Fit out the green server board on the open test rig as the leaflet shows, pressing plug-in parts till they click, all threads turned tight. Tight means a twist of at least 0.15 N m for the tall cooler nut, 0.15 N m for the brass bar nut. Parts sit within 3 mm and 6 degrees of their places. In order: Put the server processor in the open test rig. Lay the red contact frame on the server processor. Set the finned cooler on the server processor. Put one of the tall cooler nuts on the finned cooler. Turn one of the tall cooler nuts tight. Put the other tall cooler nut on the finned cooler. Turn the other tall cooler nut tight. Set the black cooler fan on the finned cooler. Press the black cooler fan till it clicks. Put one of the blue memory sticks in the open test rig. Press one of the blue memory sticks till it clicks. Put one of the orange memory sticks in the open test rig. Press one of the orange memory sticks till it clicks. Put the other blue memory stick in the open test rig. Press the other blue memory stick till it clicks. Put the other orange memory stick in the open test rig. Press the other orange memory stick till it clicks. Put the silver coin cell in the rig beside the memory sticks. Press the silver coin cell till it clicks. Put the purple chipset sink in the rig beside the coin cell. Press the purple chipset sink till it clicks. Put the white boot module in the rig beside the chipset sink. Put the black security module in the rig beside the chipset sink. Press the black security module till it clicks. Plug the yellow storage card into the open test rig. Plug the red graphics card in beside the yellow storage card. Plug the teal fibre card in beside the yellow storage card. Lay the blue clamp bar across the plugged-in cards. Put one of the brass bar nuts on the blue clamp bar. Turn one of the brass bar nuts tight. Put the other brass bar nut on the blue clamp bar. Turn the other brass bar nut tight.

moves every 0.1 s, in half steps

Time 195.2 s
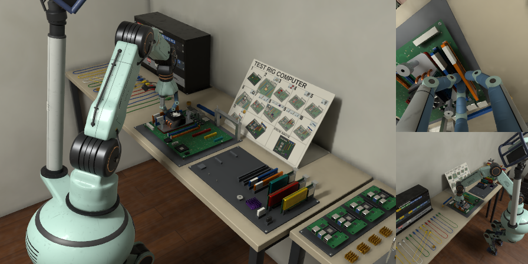C532 R469708635500600503540497591007t500490645i515507647m492503646e452605559

R498490499500500500500
R498482499
R496478499497500501500i499500499
R494482498496502501500t500499500i498500499m496502500
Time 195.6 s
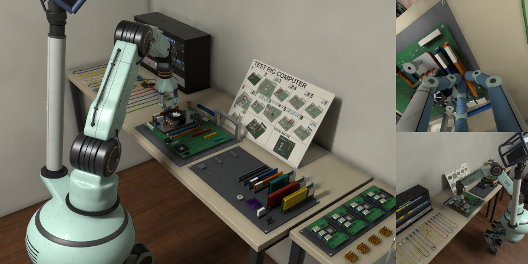C532 R469705635500600502540498592007t500490644i514507646m492503646e452604558

R496490499t500497501i499500500m496503500
Rt500496502m496503501
Rm497503501
Rt500498501
hold
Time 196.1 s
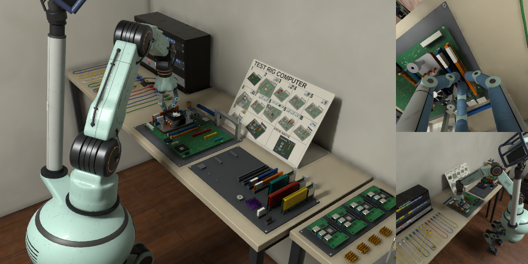C532 R468704634500600501541499591013t500486646i513507646m487507646e451603558

hold
R500502500t500504500i496498500m504498500
R500504500497502501500
R500504500i496498500m504498500
R500504500t500504500i496498500m504498500
